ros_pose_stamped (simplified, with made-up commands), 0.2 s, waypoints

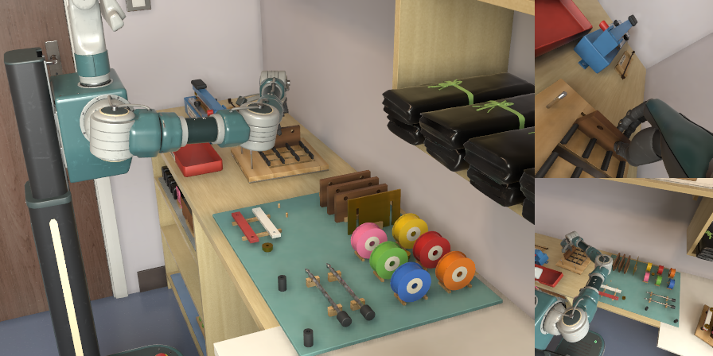R 589 266 80, 27 3 -96, 7 100 5, 7, tips 15 37 125, 24 59 125, 6 59 125, -10 43 56, -22 41 51. Base. Camera -56 -1569 833, 28 86 -43, 94 -33 -4
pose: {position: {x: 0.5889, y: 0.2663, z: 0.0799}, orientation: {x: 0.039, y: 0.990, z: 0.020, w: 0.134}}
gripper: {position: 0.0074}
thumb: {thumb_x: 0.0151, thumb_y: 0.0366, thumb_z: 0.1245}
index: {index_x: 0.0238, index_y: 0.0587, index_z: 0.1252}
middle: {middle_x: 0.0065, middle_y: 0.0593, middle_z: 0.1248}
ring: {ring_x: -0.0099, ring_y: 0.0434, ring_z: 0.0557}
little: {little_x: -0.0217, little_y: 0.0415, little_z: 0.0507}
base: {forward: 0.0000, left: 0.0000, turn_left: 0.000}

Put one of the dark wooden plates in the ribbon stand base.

pose: {position: {x: 0.5885, y: 0.2668, z: 0.0779}, orientation: {x: 0.038, y: 0.990, z: 0.017, w: 0.134}}
gripper: {position: 0.0000}
thumb: {thumb_x: 0.0154, thumb_y: 0.0435, thumb_z: 0.1225}
index: {index_x: 0.0233, index_y: 0.0551, index_z: 0.1246}
middle: {middle_x: 0.0063, middle_y: 0.0558, middle_z: 0.1238}
ring: {ring_x: -0.0100, ring_y: 0.0437, ring_z: 0.0555}
little: {little_x: -0.0213, little_y: 0.0415, little_z: 0.0508}
